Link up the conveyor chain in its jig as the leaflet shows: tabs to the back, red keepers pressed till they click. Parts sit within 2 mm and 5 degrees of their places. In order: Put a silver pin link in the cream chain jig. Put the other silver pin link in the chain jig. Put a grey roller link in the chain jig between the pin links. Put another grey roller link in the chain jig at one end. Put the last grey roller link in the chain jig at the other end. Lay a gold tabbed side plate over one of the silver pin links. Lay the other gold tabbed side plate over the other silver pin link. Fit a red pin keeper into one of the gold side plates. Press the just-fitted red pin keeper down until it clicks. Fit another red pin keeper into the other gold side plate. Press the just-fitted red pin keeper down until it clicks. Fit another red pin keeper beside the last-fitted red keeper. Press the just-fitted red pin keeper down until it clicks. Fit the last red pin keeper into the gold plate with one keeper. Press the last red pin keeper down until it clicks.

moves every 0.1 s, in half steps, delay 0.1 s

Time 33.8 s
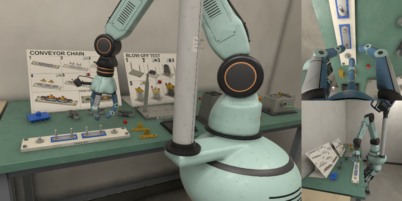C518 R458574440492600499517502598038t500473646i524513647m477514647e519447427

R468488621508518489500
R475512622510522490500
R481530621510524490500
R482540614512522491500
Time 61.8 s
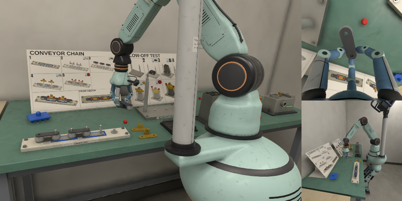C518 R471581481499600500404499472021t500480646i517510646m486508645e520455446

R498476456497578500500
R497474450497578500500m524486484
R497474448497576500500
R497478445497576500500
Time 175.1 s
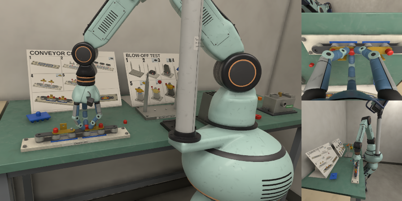C518 R449584427500600500401500511013t500486648i513508648m488507648e506456430

Rt500505497i492495495m506496496
Rt500508495i487492493m510494493
Rt500508496i488493494m509495495
R500498500
R500496500i490494495
hold
R499496502t500508496i488493494m510495495
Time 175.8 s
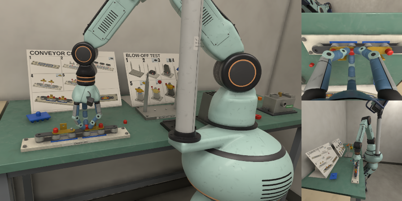C518 R448584427500600500401500511011t500486647i512507647m488506647e507456430

Rt500509496i487492493m512494494
Rt500510495i486492492m513493493
R500498500
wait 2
R500500500t500505498i493496497m507497497
R500502500t500499500i499500500m501500500
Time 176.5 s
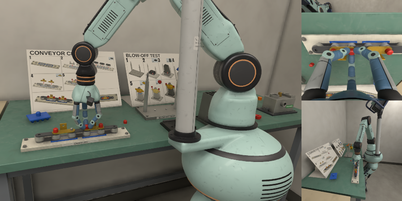C518 R448584427500600500401500511011t500486647i512507647m489506647e506456430

R500502500t500498500i502501500m498501500
Rt500496500i503502500m496502500
Rt500495499i505503499m495503499
Rt500497499
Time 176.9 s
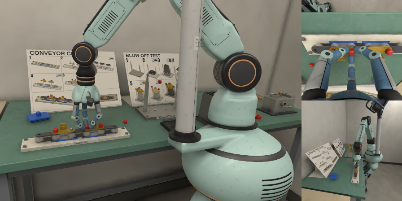C518 R448584427500600500401500511017t500483647i514508648m486508647e506457430

Rt500499500i502501499m498502500
Rm500501500
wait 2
R500482500t500498500i502501500m498501500
R504464505
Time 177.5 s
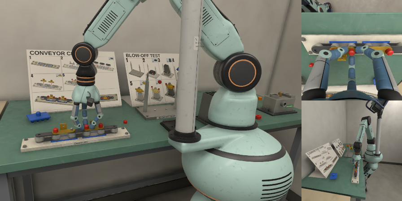C518 R448584427500600500401500511023t500481647i517510646m483510646e507456430

R518450529500496500500
R536448555500490500500
R552468584500488500500
R567494603500488500500
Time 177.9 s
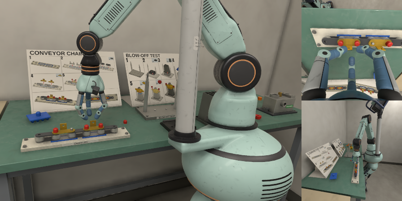C518 R454574435500600500400500506027t500479647i519511646m482511646e517449435

R575518607501498498500
R579530598501510498500
R573536583503512500500
R562538564503510500500
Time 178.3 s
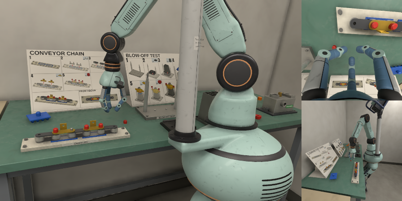C518 R470578457500600499400500507027t500479647i519511646m481511646e524447444

R545530544501508498500
R529520527
R515510514
hold
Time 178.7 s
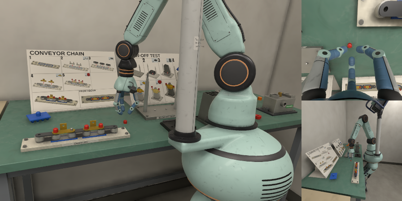C518 R479584465500600500401500511027t500479647i519511646m481511646e525448448

hold
hold
hold
hold
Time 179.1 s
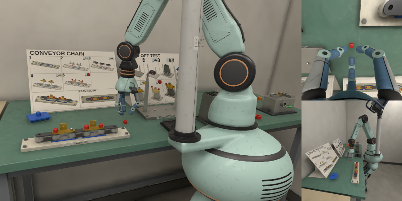C518 R479584466500600500401500511027t500479647i519511646m481511646e525448448

hold
R500512500
R500526503
R500536503
R500540503
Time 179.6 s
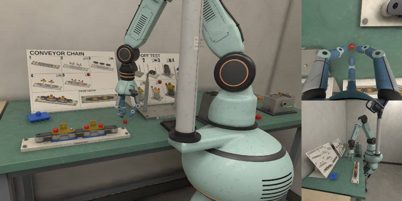C518 R479588466500600500401500511027t500479647i519511646m481511646e521451450

R502536501
R500528500
R500516500
hold
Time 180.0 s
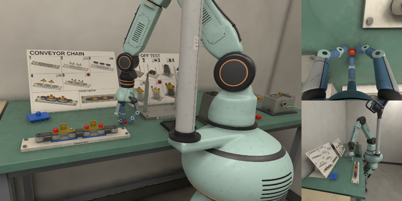C518 R480595466500600500401500511027t500479647i519511646m481511646e517455452

R500502500
Rt500499500
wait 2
Rt500504500i496498500m504498500
hold
Rt500505500i496498500m504498500
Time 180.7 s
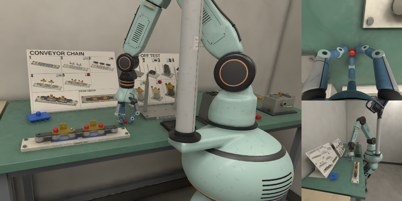C518 R480595466500600500401500511021t500481646i516509647m484509646e517455452

Rt500505500i496498500m504498500
Rt500504500i496498500m504498500
Rt500505500i496498500m504498500
Rt500501500i499500500m500499500
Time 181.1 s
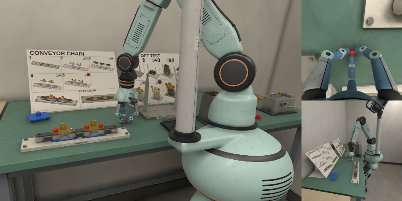C518 R480595466500600500401500511013t500486647i513507647m487508647e517454452

Rt500505497i493496496m507496496
Rt500510494i486492491m514492491
Rt500514492i481489488m519489488
Ri482490489m518490489
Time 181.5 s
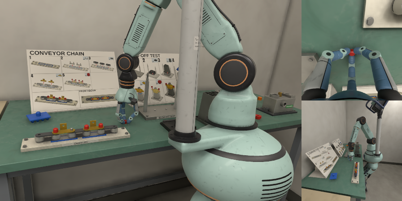C518 R480595466500600500401500511010t500487646i512507646m488507646e517455452

Ri483490489
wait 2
R500482500
R497462498
R479440482500496500500
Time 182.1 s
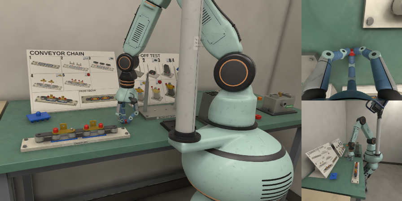C518 R479592466500600500401500511010t500488645i512506646m489507646e520452451

R457426465500492500500
R433426447
R416434432498502499500
R406442426498506499500
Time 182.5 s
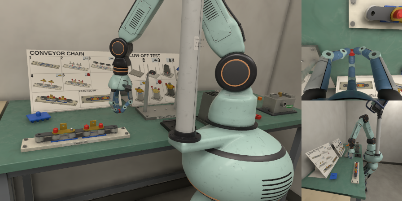C518 R468577457500600501400500508010t500488645i512506646m489507646e522448442

R406452426499508502500
R406480422499504502500
R413514419498498499500
R424532425
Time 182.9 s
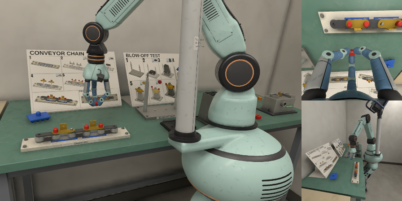C518 R448570441500600501401500512010t500488645i512506646m489507646e512453434

R439534439
R457526455
R473518472
R487510488
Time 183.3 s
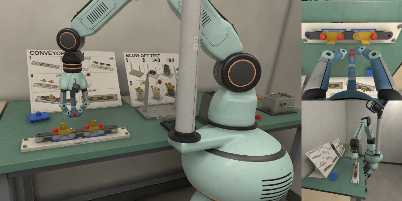C518 R436576428501600500401501511010t500488645i512506646m489507646e503460430

hold
hold
R500500500499500502500
R500500500
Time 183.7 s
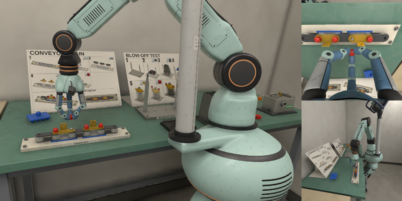C518 R435577427501600500401501511010t500488645i512506646m489507646e503460429

hold
hold
R506500485i482491489m517490489
R512502471
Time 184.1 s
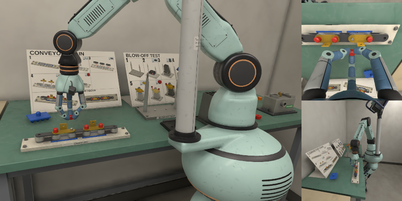C518 R435577426500600500401500511010t500488645i512506646m489507646e503460429

R512506471
R508510479
R504514488498500499500
R501518496
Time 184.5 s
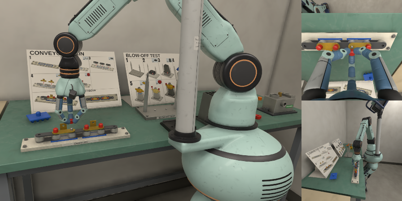C518 R437579421500600499401500511010t500488645i512507646m489507646e503459427

R500520500
R502520501
R500518500
R500514500
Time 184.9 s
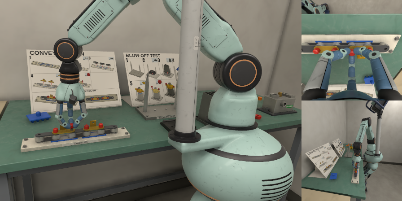C518 R437583421501600499401501511010t500488645i511507646m489507646e501461427

R500508500
hold
R500500500
hold
Rt500510495i487493492m513493492
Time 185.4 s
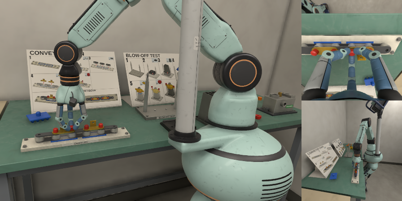C518 R437584421501600499401501511010t500487645i512507646m488507646e500462427

Rt500503499i495497498m505497498
Rt500499500i501501500m499500500
Rt500497500i503502500m497501500
Rm498501500
hold
